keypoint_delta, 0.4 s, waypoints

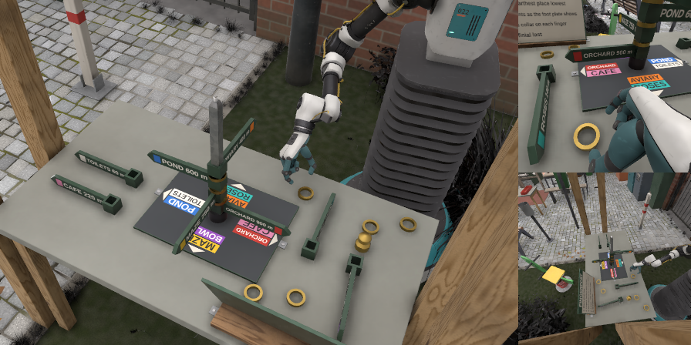R 180 1142 1044, 31 83 -46, -83 0 -56, 40, tips 15 9 118, 15 85 119, 6 44 74, -10 40 66, -21 39 60. Base. Camera 1187, 3 73 68, 100 -4 0

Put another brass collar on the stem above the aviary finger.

R515540477497498497505499502t500503496i500498498m500499500r500500500l500500499 B500500500
